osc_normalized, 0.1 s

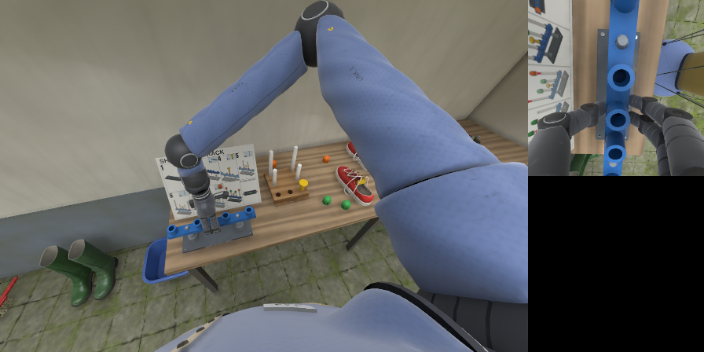R 510 131 111, -3 0 -100, -99 -11 3, 31, tips 0 -26 175, 15 28 178, -15 28 178. Base. Head -10 47. Camera 135 -15 762, 66 -11 -74, -17 -99 0

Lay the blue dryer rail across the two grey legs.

[0.003, 0.005, 0.058, 0.000, 0.000, 0.000, 0.54, 0.000, -0.011, 0.002, 0.000, 0.000, 0.000, 0.000, 0.000, 0.000, 0.000, 0.000, 0.000, 0.000, 0.000]
